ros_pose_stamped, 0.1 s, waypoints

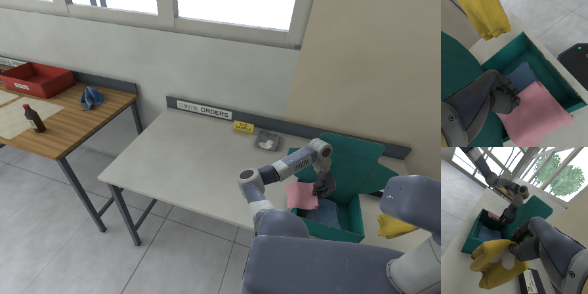R 461 -246 259, 11 42 -90, 21 88 43, 1, tips 15 41 123, 21 56 125, 4 57 125, -13 53 122, -28 55 109. L 504 55 130, -6 26 -96, -1 97 26, 1, tips 16 -41 122, 20 -58 125, 4 -56 125, -12 -53 122, -27 -55 109. Base. Camera -215 272 923, 71 23 -66, 34 -94 4
right_pose: {position: {x: 0.4606, y: -0.2465, z: 0.2593}, orientation: {x: 0.113, y: 0.969, z: 0.219, w: 0.031}}
right_gripper: {position: 0.0010}
right_thumb: {thumb_x: 0.0155, thumb_y: 0.0406, thumb_z: 0.1227}
right_index: {index_x: 0.0211, index_y: 0.0564, index_z: 0.1247}
right_middle: {middle_x: 0.0038, middle_y: 0.0566, middle_z: 0.1246}
right_ring: {ring_x: -0.0129, ring_y: 0.0529, ring_z: 0.1219}
right_little: {little_x: -0.0278, little_y: 0.0549, little_z: 0.1090}
left_pose: {position: {x: 0.5041, y: 0.0552, z: 0.1301}, orientation: {x: 0.011, y: -0.991, z: -0.130, w: 0.030}}
left_gripper: {position: 0.0006}
left_thumb: {thumb_x: 0.0158, thumb_y: -0.0414, thumb_z: 0.1224}
left_index: {index_x: 0.0205, index_y: -0.0576, index_z: 0.1246}
left_middle: {middle_x: 0.0042, middle_y: -0.0564, middle_z: 0.1246}
left_ring: {ring_x: -0.0124, ring_y: -0.0534, ring_z: 0.1217}
left_little: {little_x: -0.0272, little_y: -0.0547, little_z: 0.1094}
base: {forward: 0.0000, left: 0.0000, turn_left: 0.000}

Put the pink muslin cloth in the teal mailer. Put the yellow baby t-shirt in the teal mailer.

right_pose: {position: {x: 0.4628, y: -0.2474, z: 0.2564}, orientation: {x: 0.108, y: 0.970, z: 0.216, w: 0.029}}
right_gripper: {position: 0.0000}
right_thumb: {thumb_x: 0.0155, thumb_y: 0.0454, thumb_z: 0.1210}
right_index: {index_x: 0.0208, index_y: 0.0531, index_z: 0.1237}
right_middle: {middle_x: 0.0039, middle_y: 0.0563, middle_z: 0.1243}
right_ring: {ring_x: -0.0128, ring_y: 0.0536, ring_z: 0.1216}
right_little: {little_x: -0.0279, little_y: 0.0549, little_z: 0.1090}
left_pose: {position: {x: 0.5043, y: 0.0394, z: 0.1205}, orientation: {x: 0.012, y: -0.990, z: -0.139, w: 0.027}}
left_gripper: {position: 0.0000}
left_thumb: {thumb_x: 0.0160, thumb_y: -0.0452, thumb_z: 0.1212}
left_index: {index_x: 0.0211, index_y: -0.0553, index_z: 0.1236}
left_middle: {middle_x: 0.0043, middle_y: -0.0551, middle_z: 0.1241}
left_ring: {ring_x: -0.0124, ring_y: -0.0538, ring_z: 0.1216}
left_little: {little_x: -0.0273, little_y: -0.0551, little_z: 0.1094}
base: {forward: 0.0001, left: 0.0002, turn_left: 0.000}
